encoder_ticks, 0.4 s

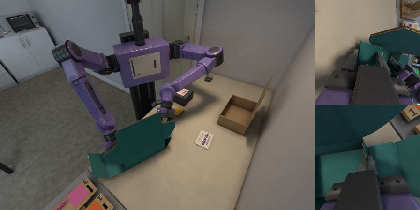R joints 138 25 2 113 10 11 -47, 561 -289 28, 57 10 -82, 18 -98 0, 7. L joints 101 25 71 111 -111 -61 137, 525 -43 95, 56 -35 -75, 14 -85 51, 54. Torso joints 691. Base. Camera 976 -211 725, -70 22 -68, 35 93 -6
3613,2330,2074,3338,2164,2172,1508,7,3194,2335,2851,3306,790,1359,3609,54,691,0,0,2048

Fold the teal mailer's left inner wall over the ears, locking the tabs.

3612,2335,2077,3336,2160,2169,1506,0,3194,2330,2857,3300,798,1355,3604,54,687,0,0,2048
